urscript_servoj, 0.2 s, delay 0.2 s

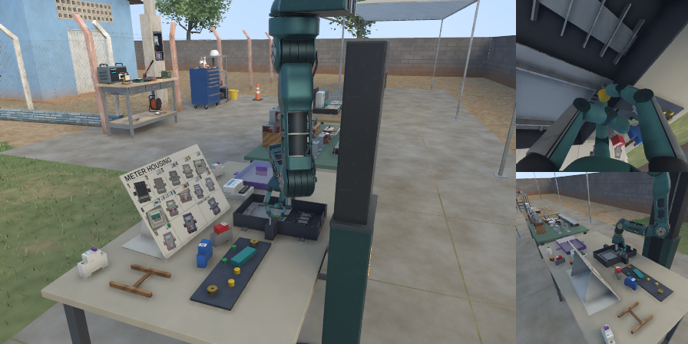R joints 61 -21 119 -11 -78 -152, 164 -153 54, -1 30 -96, -1 96 30, 25, tips 0 29 106, 13 8 150, -15 9 151. Torso joints 841. Base. Camera -185 959 646, 34 -88 -34, -93 -36 0
servoj([1.0679, -0.3639, 2.0733, -0.1897, -1.3590, -2.6466])
rq_move(212)
set_thumb([0.000, 0.029, 0.106])
set_index([0.013, 0.008, 0.150])
set_middle([-0.015, 0.009, 0.151])
set_torso([0.841])
set_base([0.000, 0.000, 0.0000])

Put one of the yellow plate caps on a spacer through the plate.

servoj([1.0643, -0.3745, 2.0693, -0.1927, -1.3434, -2.6400])
rq_move(238)
set_thumb([0.000, 0.029, 0.105])
set_index([0.001, 0.001, 0.144])
set_middle([-0.004, 0.002, 0.145])
set_base([0.000, 0.000, 0.0002])
